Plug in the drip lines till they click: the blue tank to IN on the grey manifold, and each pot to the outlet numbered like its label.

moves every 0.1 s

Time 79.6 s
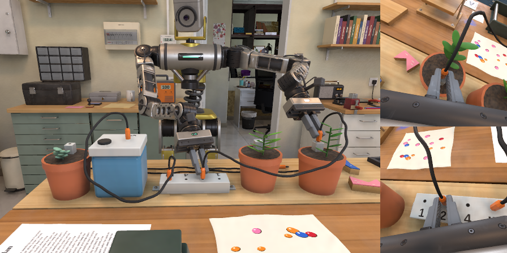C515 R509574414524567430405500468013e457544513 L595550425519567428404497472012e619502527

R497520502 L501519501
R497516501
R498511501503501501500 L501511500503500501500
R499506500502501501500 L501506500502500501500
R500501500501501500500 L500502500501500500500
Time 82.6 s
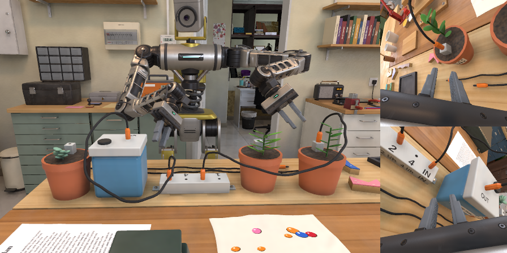C515 R473560439477566428448429452025e431548518 L588545445548566442433570524025e617496523

R471499506506498517500 L497503505511507487500
R472499506506498517500 L496503505512507488500
R473499506507498516500 L496504505513506488500
R473500506509498515500 L496505504514506488500
R472501505510499515500 L496505504514506488500
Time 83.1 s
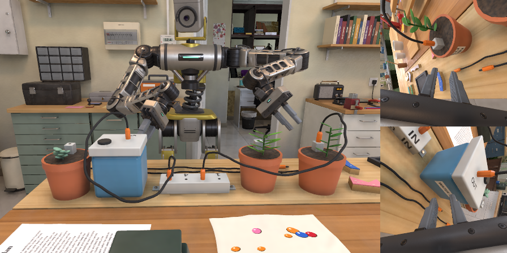C515 R458560442460566436472425440025e423544516 L587548447557566451455575548025e612495517

R472503506510499515500 L496507504514506489500
R472504506511499514500 L496510504515506490500
R472505506512499513500 L495511504516506491500
R471506505513500512500 L495513505516506492500
R471507505514500511500 L494514504516506493500
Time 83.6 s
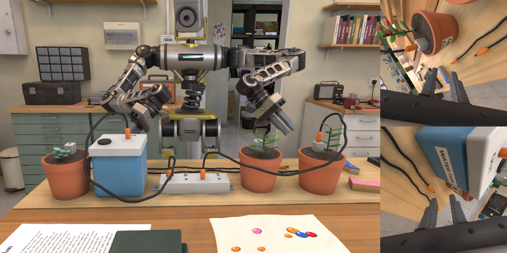C515 R442562446444567451491436423025e417540515 L584553450564567463475564573025e606495511

R471508505515499510500 L494516504517506493500
R471510504516499509500 L494517504517506494500
R470511504516500508500 L493518503517506495500e484502488
R470511503516500507500 L493520503517506496500
R470512503517499506500 L493521503517506497500
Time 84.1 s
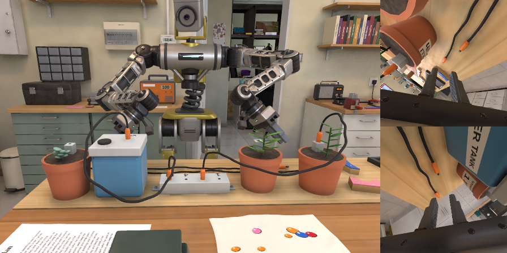C515 R428567448435569469499459409025e412536515 L581562451568569476489542590025e597497504

R470513503517499504500 L493522503518507498500
R470514502517500503500 L493522501518507499500
R470514501517500502500 L493522501517506500497
R471514500517499500500 L493521501516506501500
R476512501514499499500 L493518501514506501500
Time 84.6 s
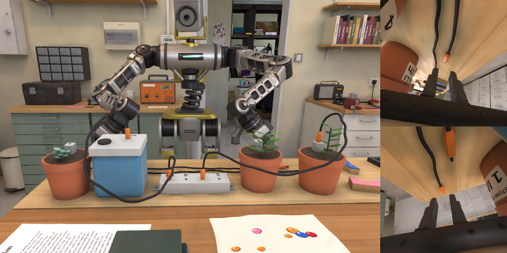C515 R410575449433574494502493400025e409533514 L577575452567574493502508600022e589503500

R483509501509500499500 L495513501510504501500
R491505500505500500500 L498508500505502501500
L499503500502501500500
R500500500
hold
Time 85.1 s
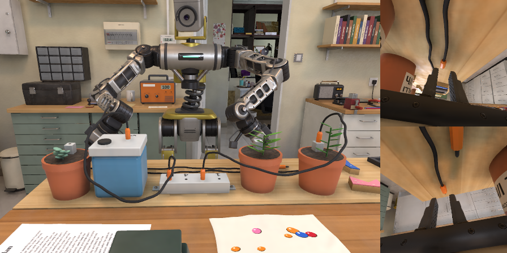C515 R406577449433574498502500400025e409532513 L576578453567574496506500600022e586505499

hold
R495506499 L506505498
R491512498 L511510497
R489517498 L512515498
R491518498 L509517498
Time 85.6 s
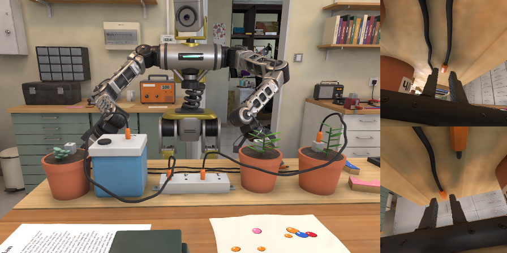C515 R403583448433574498502500400025e409533514 L580583452567574496505500600022e586507500

R495514499 L506513499
R499508499 L502508500500500501500
R501504500
hold
R501501500501499499500
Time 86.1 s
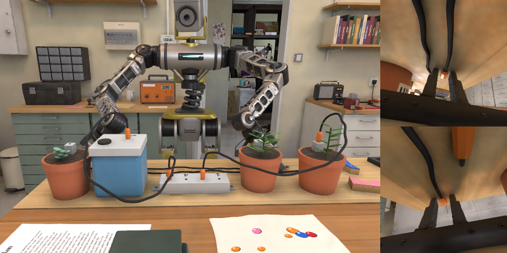C515 R402586448433574498502500400025e410534514 L581586451566575496505500600022e586509500

R501501500501499499475 L500501500500500500478
hold
hold
R500501501
hold
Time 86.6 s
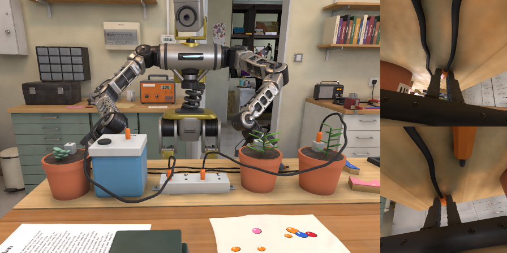C515 R402586448433574498503500400012e410534514 L581586452566575496505500600013e586509500

hold
hold
R501494500498501501500 L500494499498499499500
R503485500495502502500 L499485499495498498500
R507471499491504503500 L498471499491496496500e506483499
R510460499487505504500 L498460499487493496500e508478499
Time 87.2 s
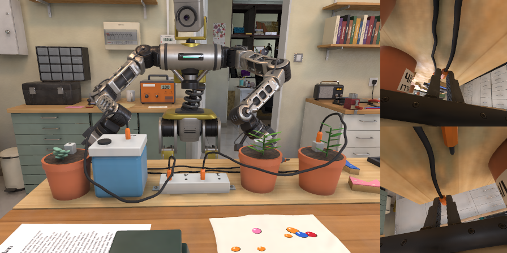C515 R404577448430571493499490400012e408533515 L580577451569571492501510599013e587505500

R513456497485506503500e494491496 L497456496485492497500
R514457495483506502500 L497457494484492498500
R515459493483506501500e499488492 L497460493484492498500
R515461492484506500500e494470485 L497462492484492499500
R515462491484506499500e491456481 L497462490483493500500
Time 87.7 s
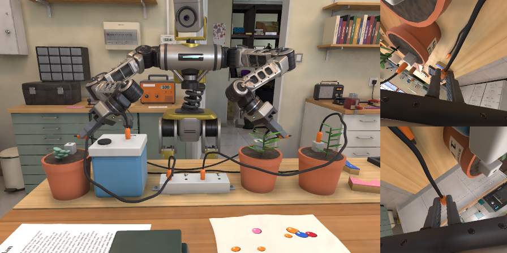C515 R412554444427565480490460409012e405525511 L578554447573566481487540591013e591495500

R515462490483507498500e494454482 L497462488483493501500
R516464490483507497500e500462485 L496463488483493502500
R517464488483506496500e503468488 L496464487483492502500
R518466487483505495500e507476489 L496466487482493503500
R519467487483505494500e510479489 L496467487483493504500
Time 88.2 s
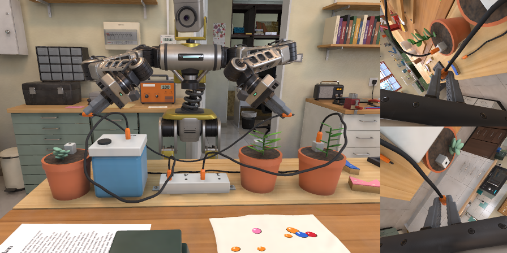C515 R421535438428561468477434428012e405505503 L576535441573562470473566571013e592488501

R520469487483505494500e511481490 L496469488483493504500
R520471487484505493500e510484492 L495471488483494505500
R520473487484504492500e512491492 L494474489483495506500
R521475488484504491500 L494475491483494507500
R522478489484504490500 L493477493484495508500
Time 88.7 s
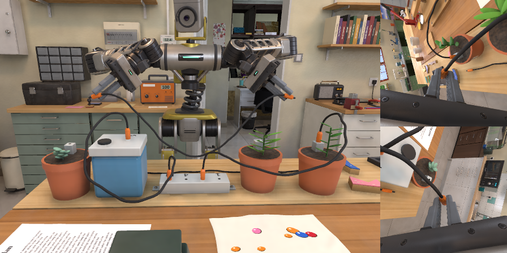C515 R432520431433559455460421454012e411499498 L573520435570559460458580543013e591483501

R523480489485504490500 L492479494484495509500
R524481490486503489500 L492482496485495511500
R526483490487503487500 L492484497486495512500
R527485491488503485500 L492485497487495513500
R529486492490503485500 L491486497488495513500
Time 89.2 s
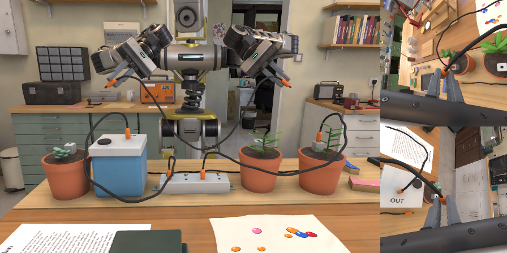C515 R446511426444562444439424477012e418498495 L568510433561562450437576517013e593482503

R530486492491503484500 L490487497489495514500
R531486492492504484500 L490487497490494515500
R532488493493504483500 L490487497491494516500e501497501
R533488493494504483500 L489488498492494516500e502496502
R533488493496504482500 L489488498493494517500
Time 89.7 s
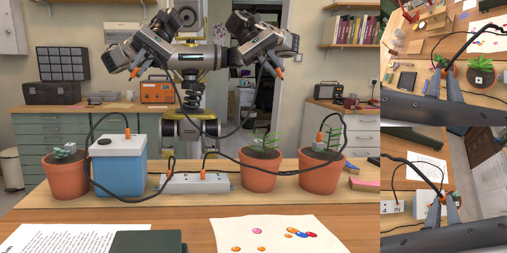C515 R464504421460569439417445492012e430496492 L563503432547569445417555497013e594481503

R534489493497504482500 L490489498493494517500
R535490493498504482500 L490490498494494517500
R536490494498504482500e524490497 L489490498496494517500
R536490494499503482500 L488490497497494518500
R536492494500501482500 L487491497497495518500
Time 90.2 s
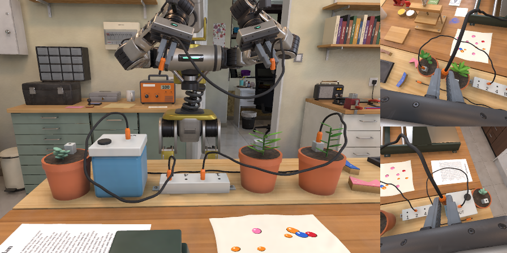C515 R483498417481577440403476499012e443492490 L557498431529577444404524483013e594482503

R532506494500498484500 L488502497496499516500
R526525494498494487500 L490515497494503513500
R517542495497492490500 L493526496494504510500e517519509
R511550496497493493500 L495532497495504506500e515518509
R508554498497495495500e490543508 L497535498496504504500
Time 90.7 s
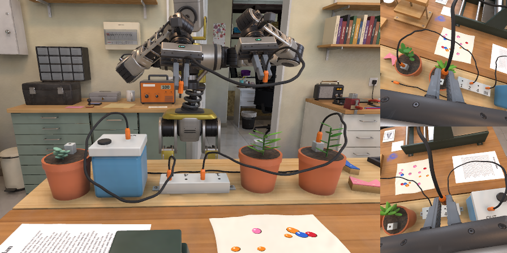C515 R494516415503577436401495490012e443504491 L552509429512576436401504487013e599489506

R506556499496495496500 L498536498496504503500
R505555498496495496500 L498534497495504503500
R503555499497495497500 L497535497495504502500
R503554499496495497500 L499536498496504502500
R503554499496495497500 L499536498496504501500
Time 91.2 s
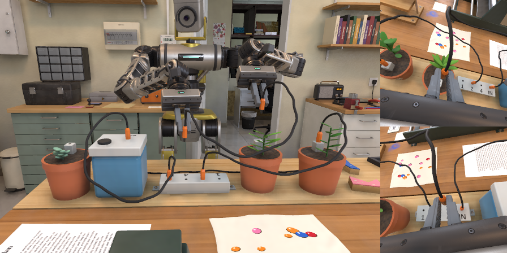C515 R496546414514572431402500481012e438525498 L551529428503571430400498494013e605501510

R503553500496495498500 L499534498495504501500
R501550500496496498500 L499532498495504501500
R501539500497496499500 L500526499497503500500
R501525500498497499500 L499517500498502500500e502506504
R500513500 L500509500e502500502
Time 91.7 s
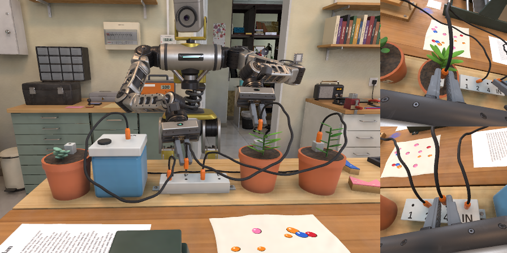C515 R497567414520567429403502474012e436536505 L551542427498566425400497500013e607508514

R500504500499500500500 L500503500499501500500
hold
hold
R500500500
hold
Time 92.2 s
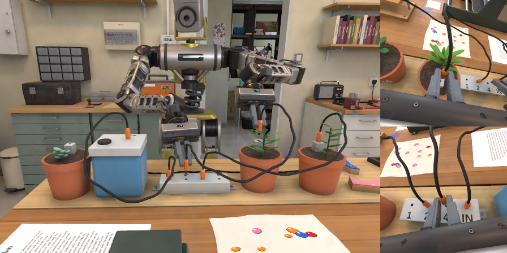C515 R497568414520567428403501474012e436536505 L551542427498566425400497500013e607508515

hold
R500505500 L500506501501500500500
R500510500 L500511502
R500511501e500500500 L500512502
R501509501e499500500 L501510501
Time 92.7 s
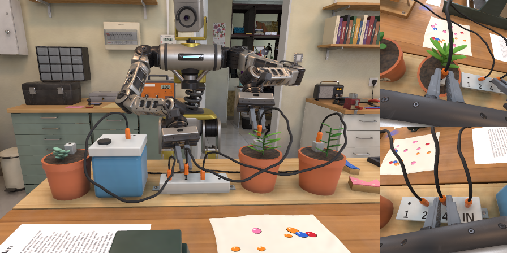C515 R497571414520567428403501474012e436537506 L551546428498567425400497500013e607509515

R499510500 L501510501
R499512501501500500500 L500511502
R499513502502500501500 L500513502502500500500
R498517502504500501500 L500517502505500500500
R497517503505500502500 L501517502506500500500
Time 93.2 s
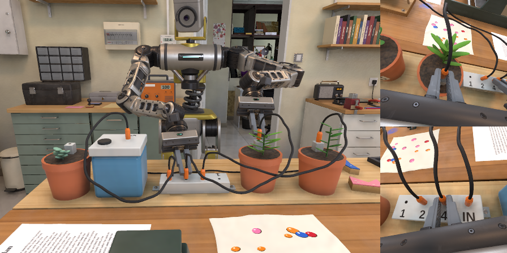C515 R497574414521567429403502474012e437537506 L551549428498566425400497500013e607511515

R497520503506500502500 L501520502506500500500
R497520502 L501520501
R497516501 L501516500
R498512500504501501500 L501512500
R499506500502501501500 L500506500503500499500
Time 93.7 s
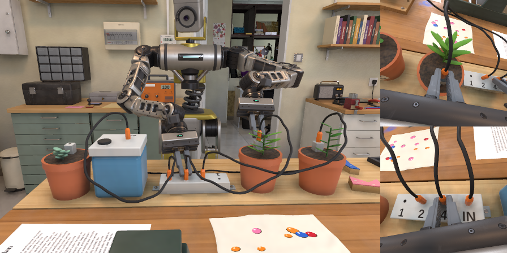C515 R497575414520568429403502474012e438537506 L551550428498568426400497501013e607512515

R499502500500501500500 L500502500501500499500
R500499499499500500500 L500499500499500500500
R500498499 L500498500
hold
hold
hold
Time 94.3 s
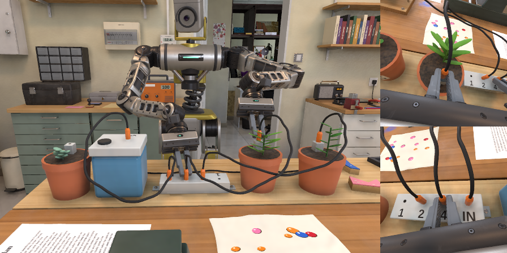C515 R497575414520568429403501474012e437538506 L551550428498567426400498501013e607512515

R500498499499500500513 L500498499499500500512
hold
L500500501
hold
R499498503 L500498503501500499500
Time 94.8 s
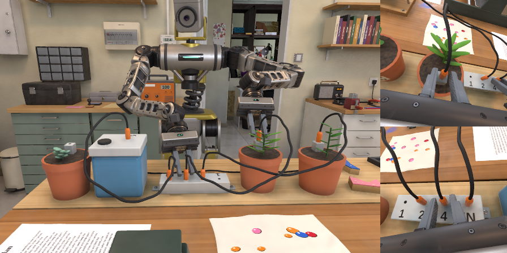C515 R497574414520567429403501474025e437538506 L551550428498567425400498501025e607511515

R498492508500499502500 L500492508501500497500
R495486514499498506500 L501487513500502494500
R492482521497496511500 L504486518500505489500
R490483524497494515500 L508489517501507485500
R488487523497492516500 L511495513502507483500e506488503
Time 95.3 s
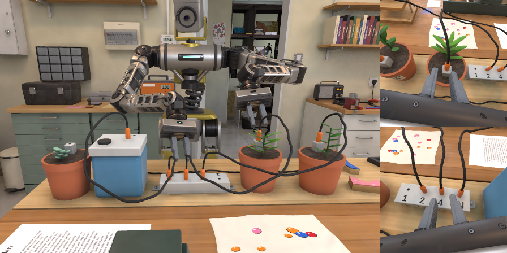C515 R493566424513567427407483467025e430537507 L553544435505567426402516508025e610508517

R486491519497492517500 L512500509502507483500e505488502
R485493517497492518500 L512501508502508483500e503493502
R485493516498492518500 L513501508503508483500e504495503
R485493515498492517500 L513502508503508483500e504494503
R484495513499492517500 L513502507504508483500
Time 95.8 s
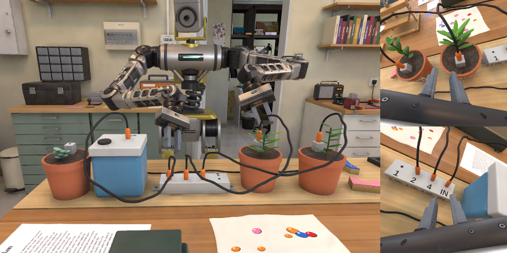C515 R485562433503567426424453455025e421534508 L560544440516567427414546524025e612503518

R483495511499492518500 L513502507504508483500
R483496510500492518500 L514502506505508483500
R483497510500492517500e487487498 L514503506505508483500
R483497508500492517500 L514503505505508483500
R483498507501493517500 L514503505506507483500
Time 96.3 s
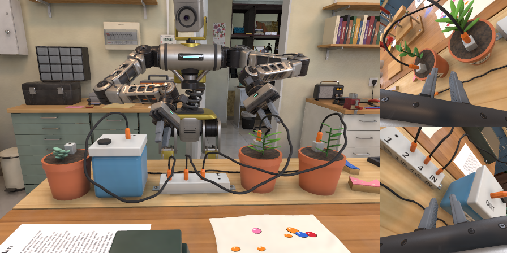C515 R476560438492566425451432446025e414528507 L568545443526566430438568540025e614500520

R483499506502493518500 L514503505507507484500
R483499505503493518500 L514503505507507484500
R483499505503493517500 L514503505508507484500
R483499504503493517500 L514504505509507484500
R483500504504493517500 L515504504509507485500
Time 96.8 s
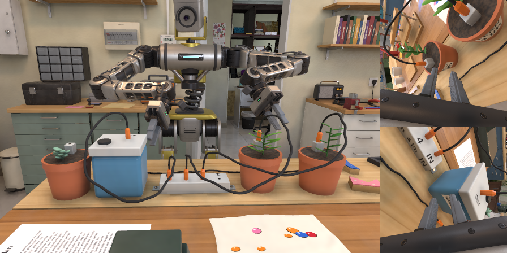C515 R467560441481566427483424437025e410523507 L576547445537566435467575557025e614498520

R484501503505493517500 L515505504509507485500
R484503503506493517500 L515508504510507486500
R483504503507494517500 L515509504511507486500
R483505502508494517500 L515511503512506486500e499494497
R483506502509494516500e497490497 L515512503513506487500
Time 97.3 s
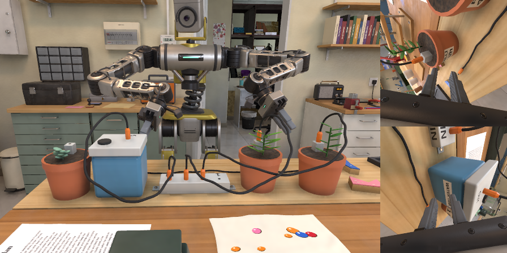C515 R458562443469567433515433427025e408519506 L584552447547567443495567574025e614496520

R482507502509494515503 L515514502513507488500
R482508502509493515500 L516516503514507489500
R481511502511493515500 L516518503514506489503
R481510501511494514500 L515518502514506490500
R481511500512494513504 L515519501515507491500
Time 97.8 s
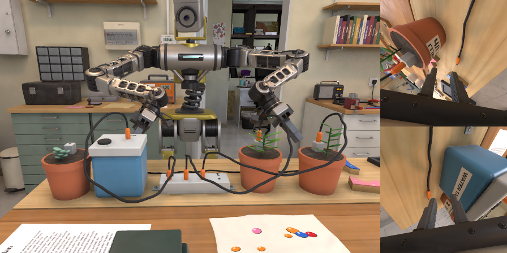C515 R448567444458569442540456419029e406515505 L593561448555570454517544588028e613496518

R481513500513493512500 L516520501516507491500
R481513500513493512500 L517521501516507492500
R480514500513493511500 L516521501516507493500
R481514499514493510503 L516522500516507494500
R481515498514493510500 L515522500516507495500
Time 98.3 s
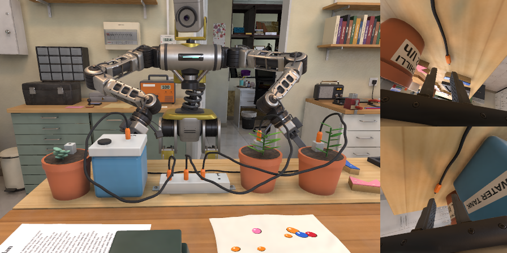C515 R437574444450573454557487419032e405513505 L602573448560573468534512593028e610498515

R485513498511494508500 L513518500513506496500
R489509499508496505500 L509512500509504497500
R494504499505498502500 L505507500505503499500
R498502500502499501500 L502503500
hold
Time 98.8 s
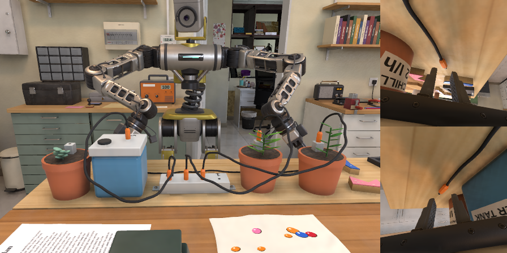C515 R433578443447574459562500421032e406513505 L605578448561575474540500592028e608500513

R500500500
hold
L502503498
L507507496500499500500
L509513494
L509517493500499500500
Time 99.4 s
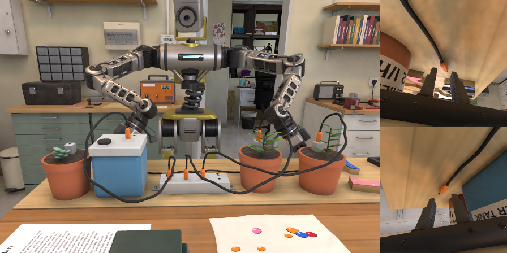C515 R433578443447574459562500421032e406513505 L608582446562575475539500592028e607502513

L506516495
L503510498
L501505500
L500502500
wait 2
L500501500500500500472
hold
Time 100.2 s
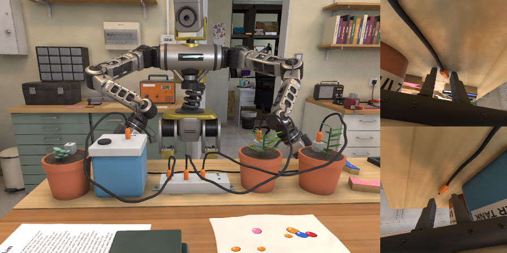C515 R433578443447574459562500421032e406513505 L609586445562574474538500592028e605505512

hold
hold
hold
hold
hold
hold
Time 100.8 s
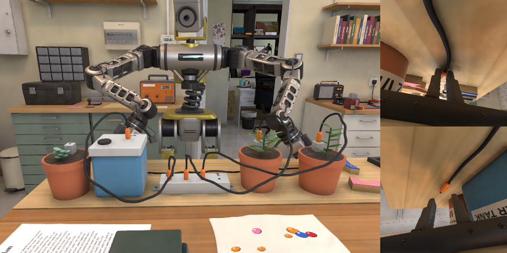C515 R433578443447574459562500421032e406513505 L609586445562574474538500592012e605505512

hold
hold
R499503497
R498506494500499500500
R497510492
R497513492500499500500
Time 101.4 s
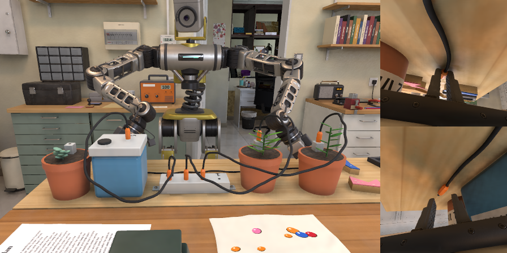C515 R432581440448574459562500422032e407514504 L609586445562574474538500592012e605505512

R499513495
R500512498
R500509500
R500506500
R500503500
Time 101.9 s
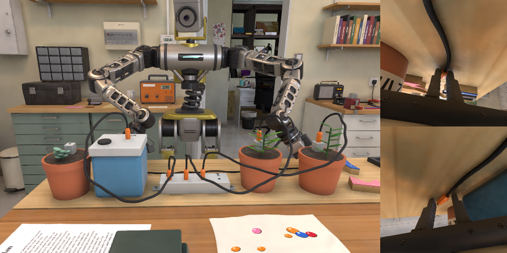C515 R431586440448574458563500422032e409516504 L609586445562574474538500592012e605505512

hold
hold
R500501500500500500468
hold
hold
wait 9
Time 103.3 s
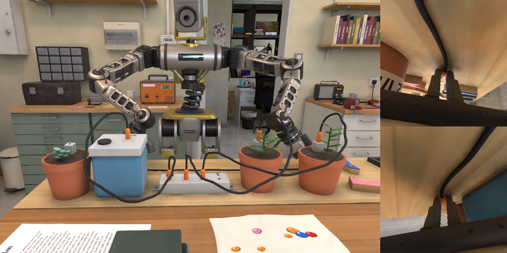C515 R432586440448574458563500422012e409517504 L609586445562574474538500592012e605505512

hold
hold
R499495500498502500500 L499495500498498500500
R498487500496504499500 L497487500496496500500
R497475499492507498500 L495475499492494499500
R497468499489511497500e494488499 L493468499489492499500e504486501
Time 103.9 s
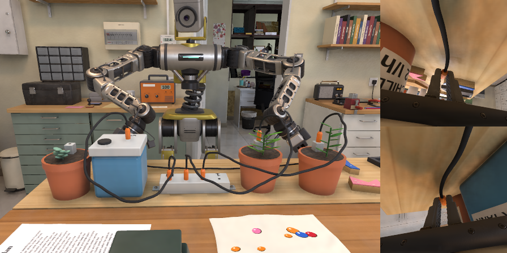C515 R431578440446572456556492417012e407515505 L607578445564572472532508594012e606503512

R497465498488513496500 L492465497487490500500
R497465498488513495500 L490465496487489501500
R497466498488513495500 L489466496487489502500
R497467497488513495500 L489467496486489502500
R497467496487513494500 L490468496486490503500
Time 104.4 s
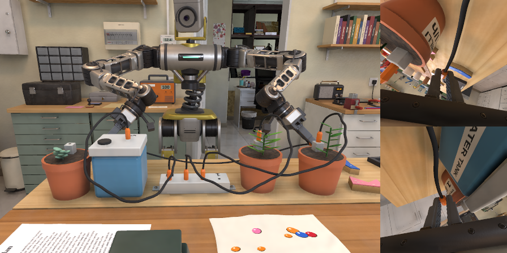C515 R429560438441567454533467411012e404510505 L602560443567566468512533594012e608497513

R497468495487513494500 L490469495486490503500
R496469495487513494500 L489469495486489503500
R497470494487512493500 L488470495487489503500e496489495
R497471494487512493500e500491498 L488471495487490504500
R497472494488512493500 L488472495486490504500
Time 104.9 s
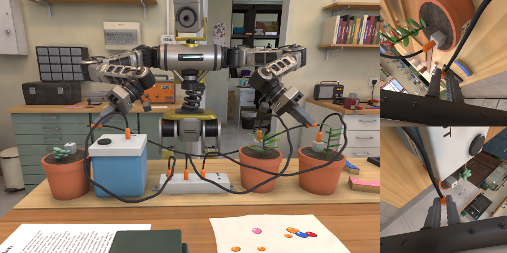C515 R427543436438562452506443418012e403506504 L595543441569563464491556582012e606492511

R498472494487512493500 L487473495486490504500
R497474493487512493500 L487474495486491505500
R497474493487512492500 L486474494486491505500
R497474493487511492500 L485475494486491505500
R496476494487511492500 L484476493486491506500
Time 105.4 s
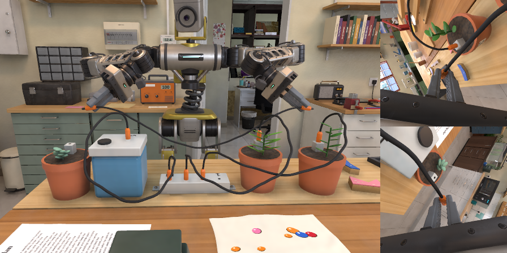C515 R426529432436560451480426435012e404503503 L588529438570560460472574562012e603489508

R496477494488512492500 L484476493486491507500
R496477494488512492500 L483477493487491507500
R496478494487511491500 L482479493487492507500
R495479495487511491500 L481479493486492507500
R495479495488510490500 L478479492487493508500
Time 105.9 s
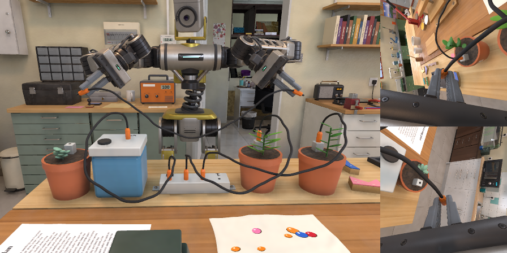C515 R423517429435559451456419461012e405500502 L578517434568559456453581536012e597486504

R494479495489509488500 L471479489488495510500
R493479494490508486500 L465479487489496513500
R492480494492506485500 L458479485490498515500e476491488
R492480493493505484500e494491503 L454480483492499516500e474490489
R491480493494504482500 L451481483494500517500
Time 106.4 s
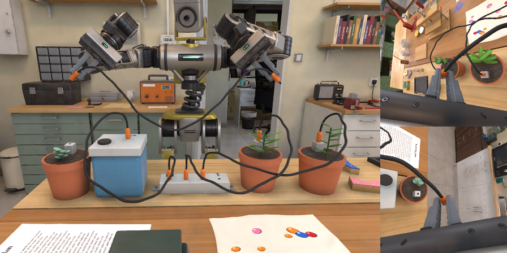C515 R420507426444566449433428480012e404497503 L559507428556566450433572520012e585483498

R491481494495504481500 L449481483495500518500
R492483494496504482500 L449483482496500519500
R493484494497504482500 L451484483497500518500
R494488494497505482500 L458489485496499518500
R495494494495506483500 L466495488495497517500
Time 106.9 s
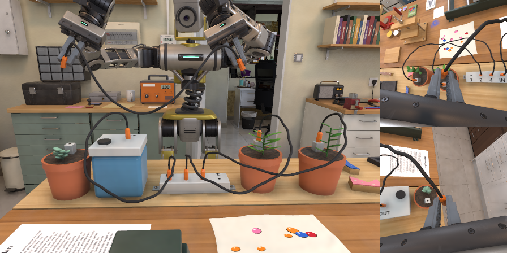C515 R415497422467578447410457493012e402494503 L531498419529578445411543514012e567480494

R497505495493507485500 L476511491493496517500
R498517496492508486500 L484527494492495516500e509521498
R500527496492508488500 L490542495493495514500e516527500
R500532496493506489500 L492551496494495511500
R500534497494504491500 L493555497494496509500
